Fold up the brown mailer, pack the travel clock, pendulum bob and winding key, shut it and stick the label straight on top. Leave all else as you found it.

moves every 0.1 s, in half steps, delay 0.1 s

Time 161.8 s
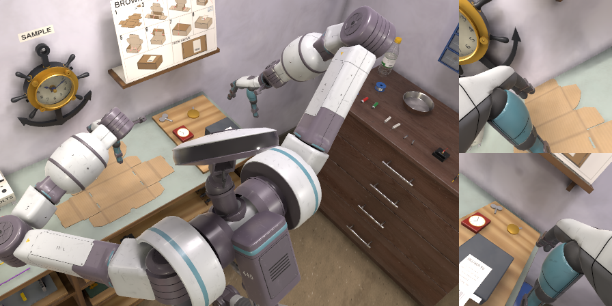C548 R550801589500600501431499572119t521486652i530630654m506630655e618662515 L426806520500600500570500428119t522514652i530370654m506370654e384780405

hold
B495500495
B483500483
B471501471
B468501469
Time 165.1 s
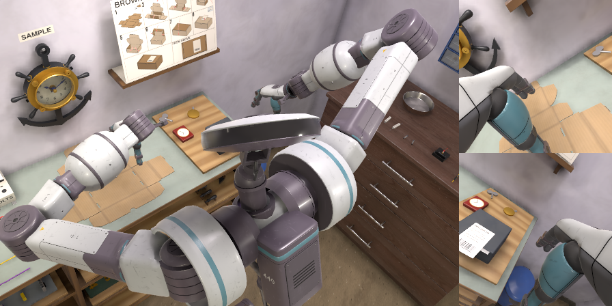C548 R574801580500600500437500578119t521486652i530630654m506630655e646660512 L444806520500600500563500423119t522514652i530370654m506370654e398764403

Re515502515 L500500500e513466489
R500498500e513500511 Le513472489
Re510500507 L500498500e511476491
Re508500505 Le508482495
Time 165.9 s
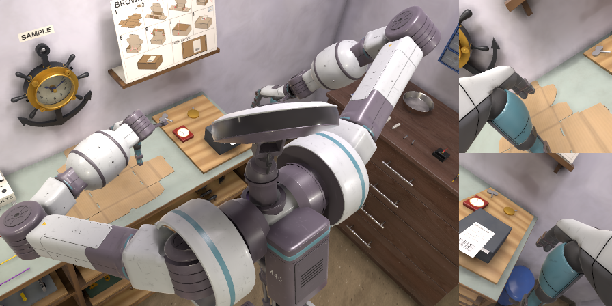C548 R574802580500600500437500578119t521486652i530630654m506630655e650660516 L444806520501600500563500423119t522514652i530370654m506370654e402754400

hold
hold
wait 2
R502498500
R504498502502500500500
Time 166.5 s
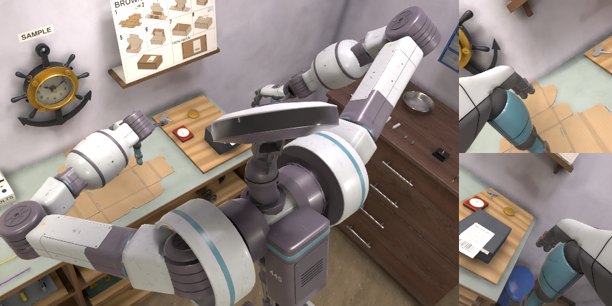C548 R574801580500600500437499578119t521486652i530630654m506630655e650660516 L444806520501600500563500423119t522514652i530370654m506370654e402754400

R504496502502502502500
R506496504502502502500e524514494
R508496505504504502500
R510496507504504502500
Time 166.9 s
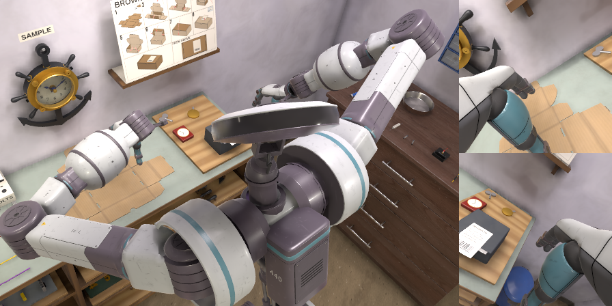C548 R575800580499600502438498578119t521486652i530630654m506630655e653661515 L444806520500600500563500423119t522514652i530370654m506370654e402754399

R512500505504504502500e531522488
R510498507506504502500e537526484
R508498505506504502500e539532485
R506500502504504502500e541536485
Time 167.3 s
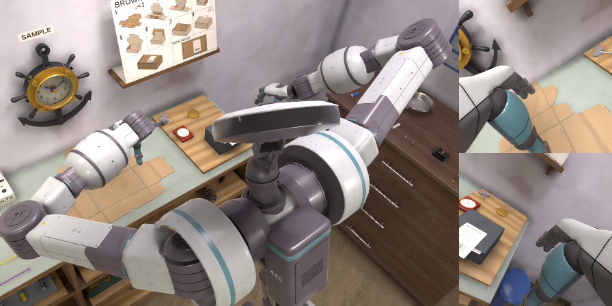C548 R577800582497600506440494580119t521486652i530630654m506630655e660666512 L444806520501600500563500423119t522514652i530370654m506370654e402754399

R504502502504504502500e541540485
R500504500504502504500e539544485
R496508498502502504500e537548486
R490506495502502504500e537554486
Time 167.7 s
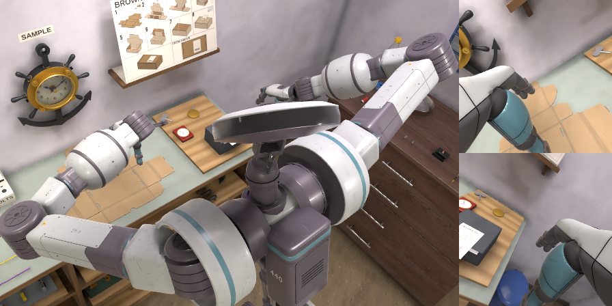C548 R578801582495600508442490581119t521486652i530630654m506630655e668674509 L444806520501600500563500423119t522514652i530370654m506370654e402754399

R486508493e535560488
R479512491502500502500e531566492
R471512488502498504500e529568492
R465512486500496504500e518570497
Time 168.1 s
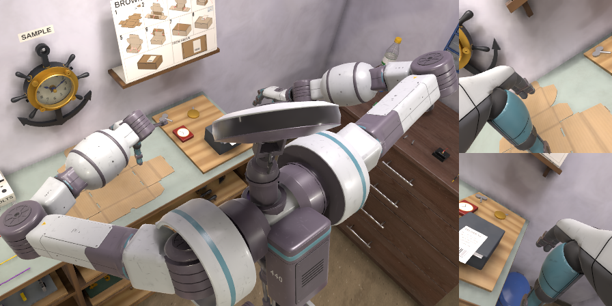C548 R574803580493599509443488581119t521486652i530630654m506630655e675686507 L444806520500600500563500423119t522514652i530370654m506370654e402754399

R459514485498496502500e516572499
R451510483498494502500e506574504
R441508478498490504500e502570506
R435506476498488504500e495574512
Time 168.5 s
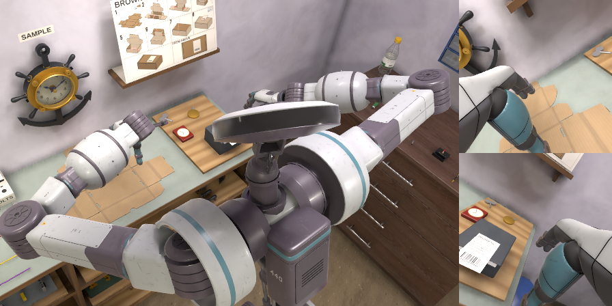C548 R565805577491599507440488579119t521486652i530630654m506630655e679702507 L444806520500600500563500423119t522514652i530370654m506370654e402754399

R432504473498488502500
R426500471500486502500
R422500467500484502500
R418492467498482502500e468560524
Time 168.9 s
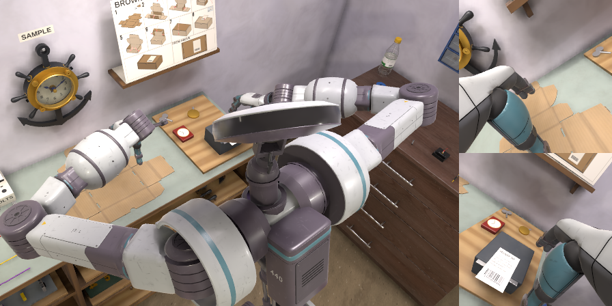C548 R550806571488599505433488573119t521486652i530630654m506630655e677717509 L444806520500600500563500423119t522514652i530370654m506370654e402753399

R420488467498480502500
R412482462500478502500
R415484458500478502500e458550527
R422482463502480502500e458538527
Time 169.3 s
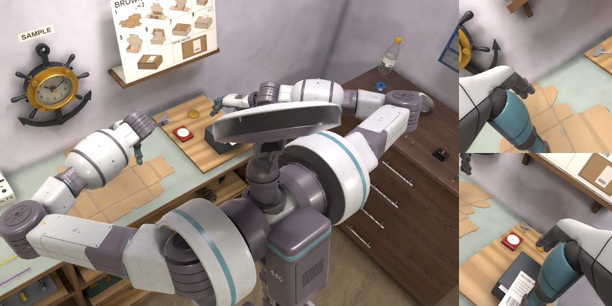C548 R532804564487599503423488563119t521486652i530630654m506630655e670730514 L444806520500600500563500423119t522514652i530370654m506370654e402753399

R426476463502480500500e456532527
R430476461502478500500e456530525
R434474464502478500500e458524525
R440478464502480500500e458522523
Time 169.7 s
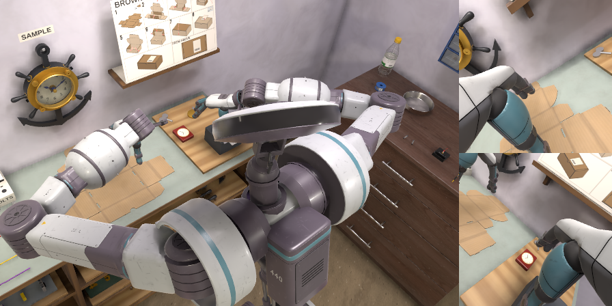C548 R517799556487599503414487550119t521486652i530630654m506630655e660737520 L444805521500600500563500423119t522514652i530370654m506370654e402753399

R444476466504482500500e461518521
R452474469504482500500e465512520
R458480471502484500500e467512518
R464480476502486500500e473510514
